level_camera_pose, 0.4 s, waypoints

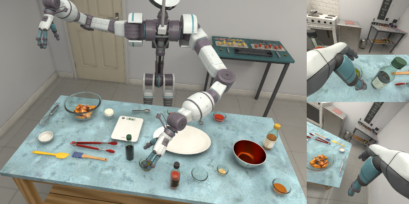R -659 611 1425, 0 100 -1, -32 -1 -95, 119, tips 21 -14 152, 30 130 154, 6 130 155. L -15 972 788, -64 77 3, 4 -1 100, 104, tips 22 4 153, 30 -120 155, 6 -121 154. Base. Camera 1060, 2 61 79, 100 -3 0
R335653606500600499468499405119t500500500i500500500m500500500 L496743447436577503504499600104t500500500i500500500m500500500 B500500500

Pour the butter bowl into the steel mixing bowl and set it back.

L496754446436577503503499600103
